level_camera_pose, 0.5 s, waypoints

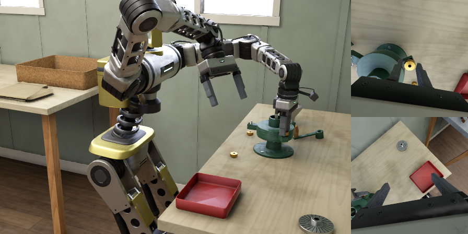R 156 334 1156, 32 86 -39, -78 0 -63, 110. L 385 508 1357, 0 100 0, -52 0 -86, 36. Base. Camera 1425, 0 32 95, 100 0 0
R539583539532586461422500437110 L596627589500600500448500414036 B500500500

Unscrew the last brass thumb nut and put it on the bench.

L596627589500600500414500448036
